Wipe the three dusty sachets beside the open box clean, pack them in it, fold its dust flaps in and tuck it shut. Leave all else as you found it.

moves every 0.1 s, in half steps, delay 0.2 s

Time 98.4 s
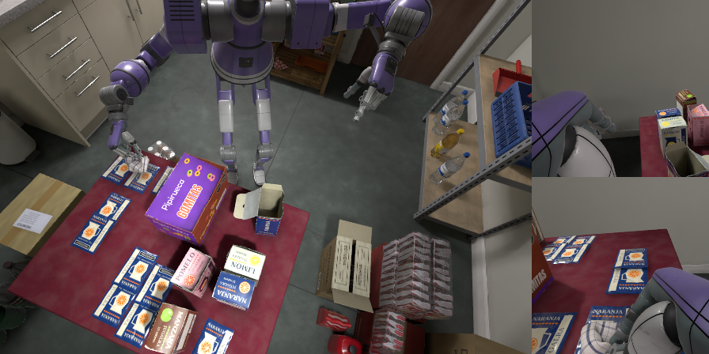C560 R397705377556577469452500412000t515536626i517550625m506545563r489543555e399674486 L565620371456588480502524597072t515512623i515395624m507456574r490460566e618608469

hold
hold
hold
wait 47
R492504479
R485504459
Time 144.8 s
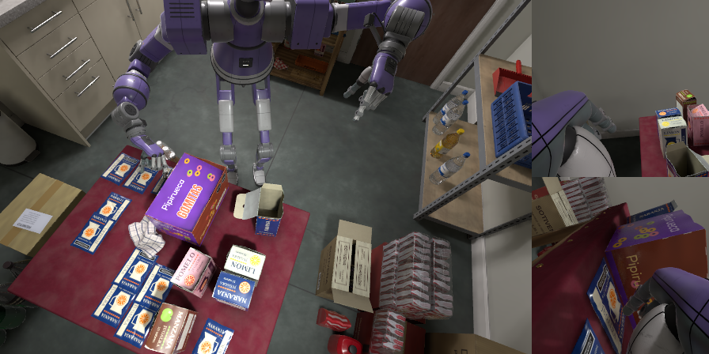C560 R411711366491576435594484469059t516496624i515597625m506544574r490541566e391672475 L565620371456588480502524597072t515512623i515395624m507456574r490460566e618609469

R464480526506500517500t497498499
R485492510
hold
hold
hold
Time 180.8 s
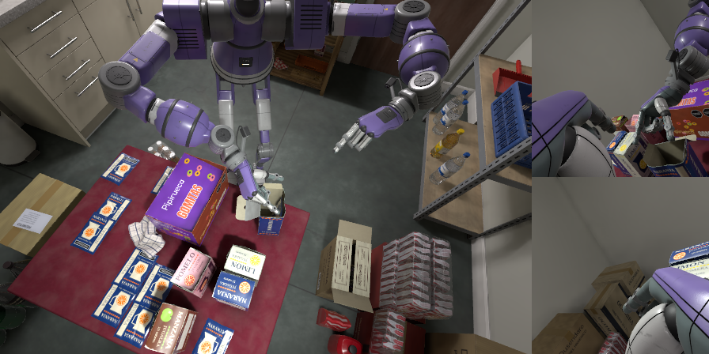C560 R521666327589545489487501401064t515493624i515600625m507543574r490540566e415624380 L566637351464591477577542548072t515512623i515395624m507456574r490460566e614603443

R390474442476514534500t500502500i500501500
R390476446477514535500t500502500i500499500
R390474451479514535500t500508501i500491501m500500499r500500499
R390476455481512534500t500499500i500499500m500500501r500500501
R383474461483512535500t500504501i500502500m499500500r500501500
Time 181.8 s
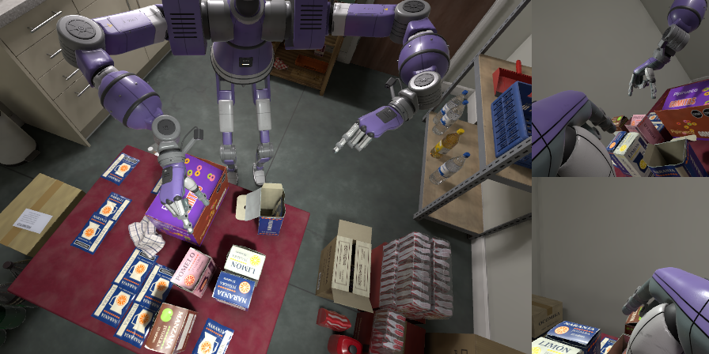C560 R466655305547576455479460411058t515498625i515599626m506543574r490540566e396604393 L566637351464591477577542548072t515512623i515395624m507456574r490460566e614603443

R378476494496514533500t500495499i500502499m500500501r500500501e469466546
R381478502499514534500
R382478508500512533500
R382482512502512532500
R380484518505512533500
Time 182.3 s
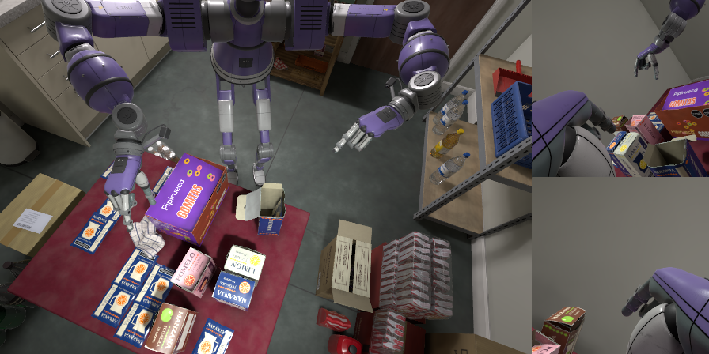C560 R434649303517584448482451415057t515498624i515596626m506543574r490540566e388596404 L566637351464591477577542548072t515512623i515395624m507456574r490460566e614603443

R382486523507512532500
R383486529508510531500e478482551
R382490537510510531500e479482552
R388494543512508530500e482484551
R390498548516508528500e487480551
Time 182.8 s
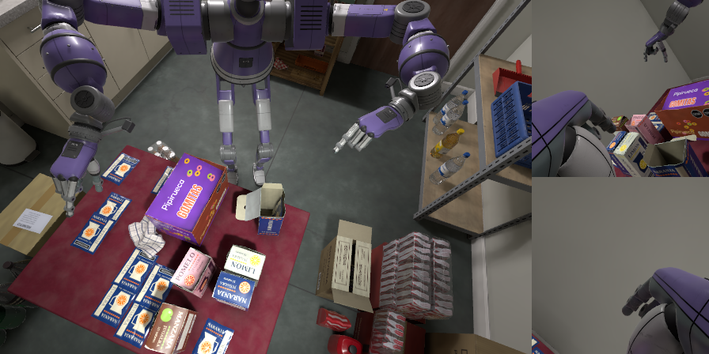C560 R401645310488587452489451413058t515497624i515597625m506543574r490540566e380592418 L566637350464591477577542548072t515512623i515395624m507456574r490460566e614603443

R393502554517508527500e493472550
R393504560519506526500e501462548
R397510567523504525500e509454542
R402514574524502522500e517448536
R408520577526498521500e524448531
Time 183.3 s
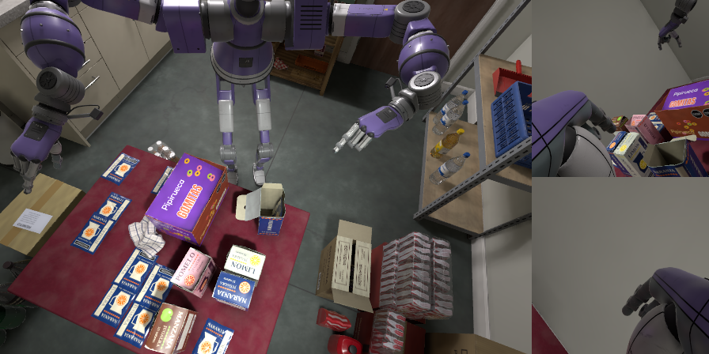C560 R372646325465587467494462408058t515497624i515597625m506543574r490540566e377587431 L566637351464591477577542548072t515512623i515395624m507456574r490460566e614603443

R415528583527496518500e526452523
R420534587527494516500
R431540591528490513500
R439552596532484511500
R453560596530478508500
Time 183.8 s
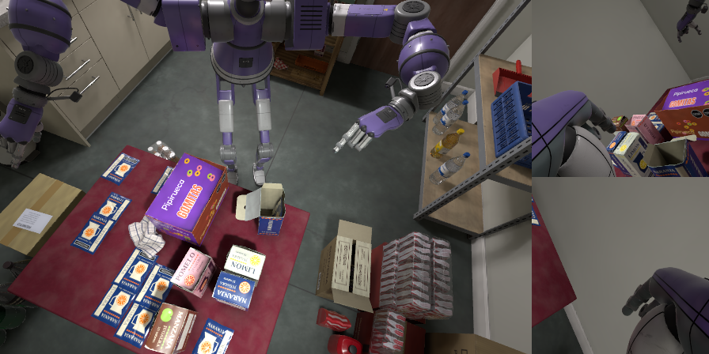C560 R349653347451586485503484401058t515497624i515597625m506543574r490540566e382575439 L566637351464591477577542548072t515512623i515395624m507456574r490460566e614603443

R467570598529470506500
R483578595528464502500
R503586590524456499500
R521586576516452497500
R540584561509448496500
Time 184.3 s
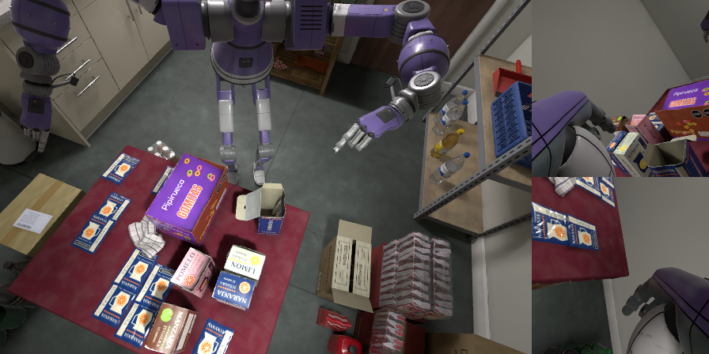C560 R340671373449585493529510405058t515497624i515597625m506543574r490540566e382574444 L566637351464591477577542548072t515512623i515395624m507456574r490460566e614603443

R552578548502446495500
R562566532493448495500
R572560521487448495500
R582552509480450496500
R582542500476452496500
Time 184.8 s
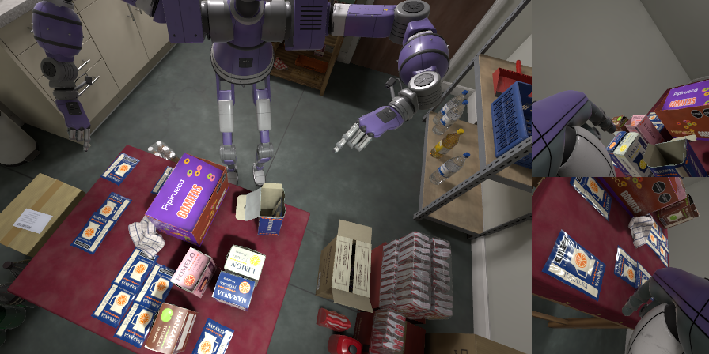C560 R353691385459587472570510429058t515497624i515597625m506543574r490540566e373588456 L566637350464591477577542548072t515512623i515395624m507456574r490460566e614603443

R587534492472454498500
R583526489471458499500
R552514493479474499500
R519504498
R502500499
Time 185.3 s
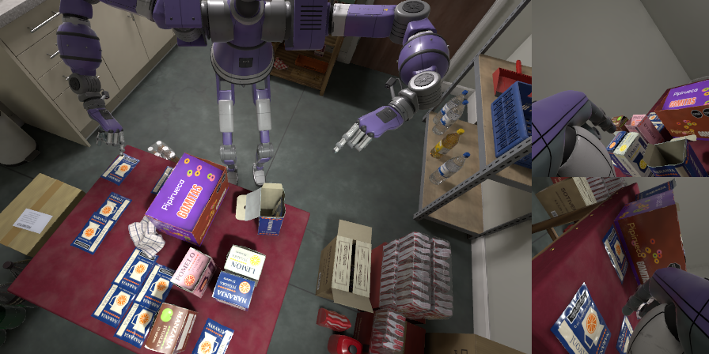C560 R375700383479577440592496462058t515497624i515597625m506543574r490540566e369604465 L566637351464591477577542548072t515512623i515395624m507456574r490460566e614603443

hold
hold
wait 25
R516526492
R532552484
R536558483
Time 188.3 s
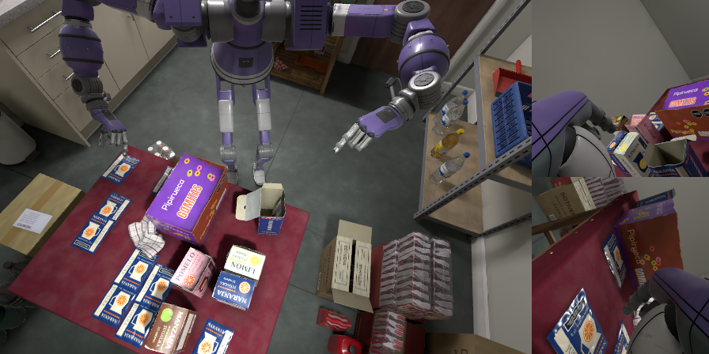C560 R376700383480576439593495464058t515497624i515597625m506543574r490540566e369606465 L566637351464591477577542548072t515512623i515395624m507456574r490460566e614603443

R526548490
R515540495
R509534496
R504526498
R503518501
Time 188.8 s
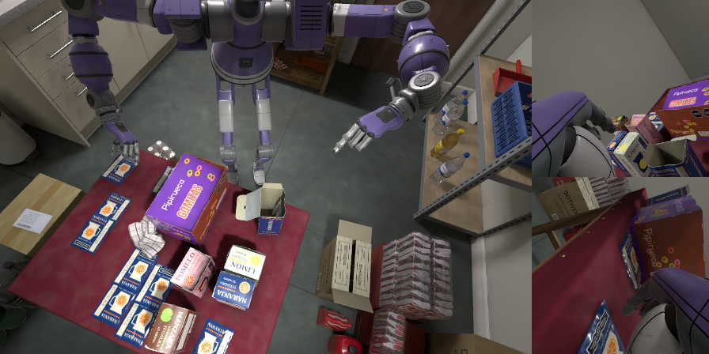C560 R383712379480576439593495464058t515497624i515597625m506543574r490540566e367617460 L566637351464591477577542548072t515512623i515395624m507456574r490460566e614603443

R498520501
R497520499t506505501i500497500
R495520498t507508501i501495500
Ri502494501
Ri503492501
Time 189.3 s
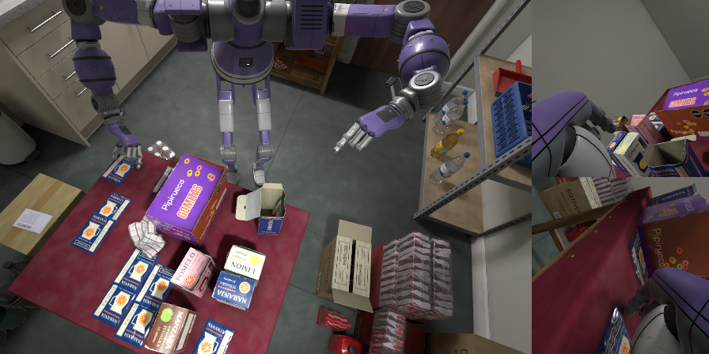C560 R384716380479576438593496464061t507494623i513597625m506543574r490540566e367619459 L566637351464591477577542548072t515512623i515395624m507456574r490460566e614603443

hold
Rt509507501
Ri503490502
hold
Rt510507502
hold
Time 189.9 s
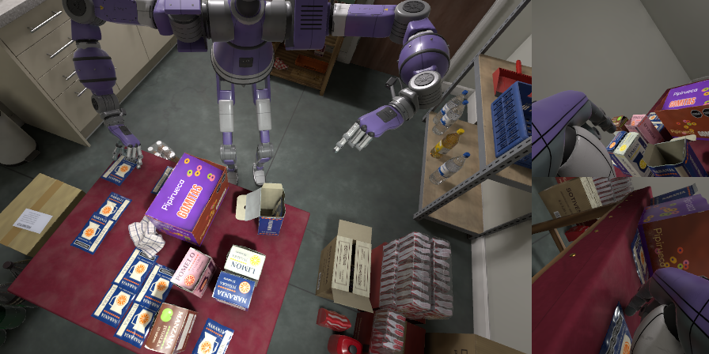C560 R384716380479575438593496464058t505497623i512597624m506543574r490540566e367620459 L566637351464591477577542548072t515512623i515395624m507456574r490460566e614603443

Ri503491501
R496516497
hold
Ri503490502
Rt510502502
hold
Ri503492501
Rt510502502
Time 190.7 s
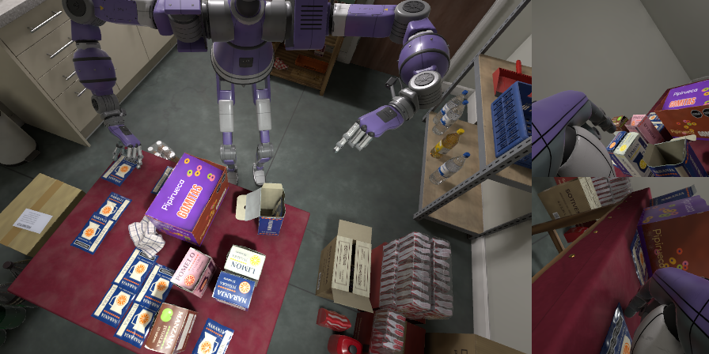C560 R384716379480575437593495464059t505496623i512595624m506543574r490540566e367620459 L566637351464591477577542548072t515512623i515395624m507456574r490460566e614603443

Ri503493501
Rt510502501i503491501
Rt510501501
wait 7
Rt510509503i503490502
Rt510526503i504474500m500500498r500500497
Rt510541500i506460496m500500497
Rt511546497i507456493m500500497r500500497
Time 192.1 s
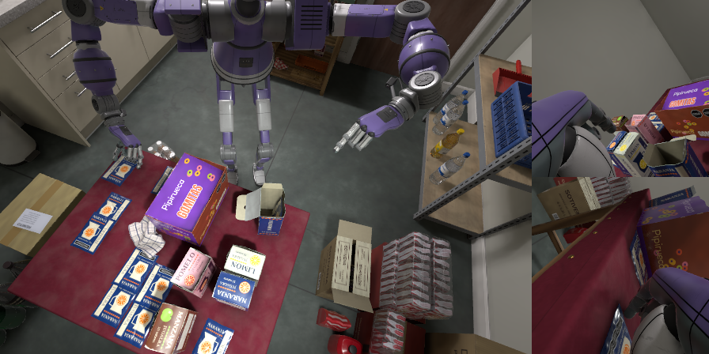C560 R384716379480575437593495464059t505494623i512594624m506543574r490540566e367620458 L566637351464591477577542548072t515512623i515395624m507456574r490460566e614603443

Rt511540494i507459491m500500497r500500497
Rt511537487i508458485m500500497r500500497
Rt509528488i507461484m500500497r500500497
Rm500500497r500500497
Rt504514494i505471488m500500497
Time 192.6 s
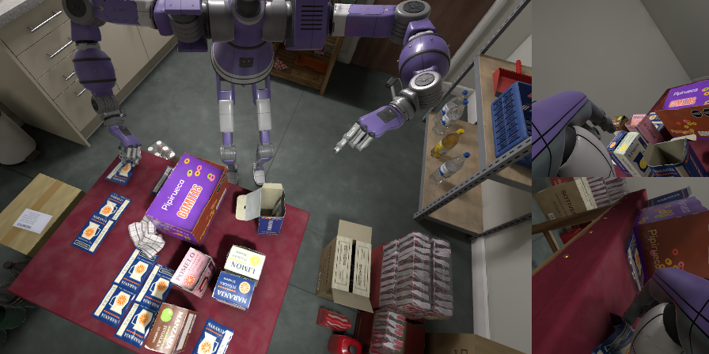C560 R385715378481575436593493465003t512537621i515566623m506543569r490540561e367620458 L567637351464591477576542548072t515512623i515395624m507456574r490460566e614603443

Rt505515493i506471487m500500497r500501497
Rt505517492i506469486m500500497
Rt505519491i507468484m500501498
Rt505520490i507467483r500501499
Rt505522489i507466482m500502499
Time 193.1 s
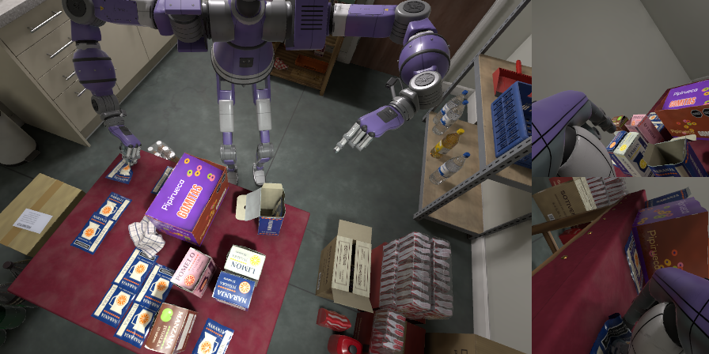C560 R385715378482575436593493465000t514543619i516558623m506543564r490541557e367620458 L567637351464591477577542548072t515512623i515395624m507456574r490460566e614603443

Rr500501499
Ri507466481r500501499
Rt505523488i507465481
hold
Rt505524488
Ri507464480
Ri508464480
